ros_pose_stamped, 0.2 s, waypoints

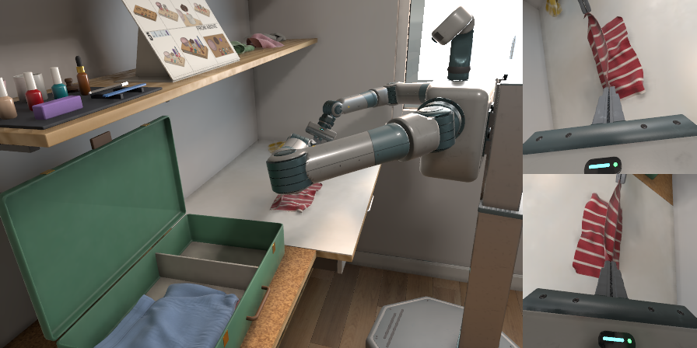R 633 -106 110, 24 56 -79, 91 16 39, 2. L 588 150 110, 41 -44 -79, -89 -1 -46, 2. Base. Camera -111 1386 738, 51 -77 -38, -85 -53 -7
right_pose: {position: {x: 0.6332, y: -0.1056, z: 0.1095}, orientation: {x: -0.568, y: -0.758, z: -0.313, w: 0.076}}
right_gripper: {position: 0.0016}
left_pose: {position: {x: 0.5877, y: 0.1495, z: 0.1096}, orientation: {x: -0.635, y: 0.703, z: -0.321, w: 0.005}}
left_gripper: {position: 0.0018}
base: {forward: 0.0000, left: 0.0000, turn_left: 0.000}

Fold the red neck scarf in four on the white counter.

right_pose: {position: {x: 0.6100, y: -0.1092, z: 0.0868}, orientation: {x: -0.552, y: -0.758, z: -0.343, w: 0.046}}
right_gripper: {position: 0.0000}
left_pose: {position: {x: 0.5640, y: 0.1452, z: 0.0870}, orientation: {x: -0.608, y: 0.706, z: -0.358, w: 0.068}}
left_gripper: {position: 0.0000}
base: {forward: -0.0003, left: -0.0006, turn_left: 0.000}
